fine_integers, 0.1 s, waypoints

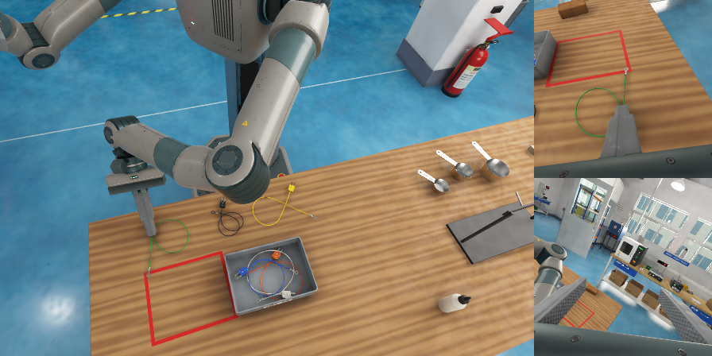R 627 -108 473, 39 91 -13, 89 -34 32, 128. L 610 131 17, 47 50 -73, 73 -69 0, 0. Camera 734 506 780, -48 -23 -85, -52 85 6
62698,-10804,47280,-14927,-13711,-16268,12800,61036,13068,1717,-24580,-10607,-9681,0

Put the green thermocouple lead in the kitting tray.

62681,-10866,47287,-14930,-13723,-16270,12800,60772,15161,9948,-25600,-9075,-9972,0
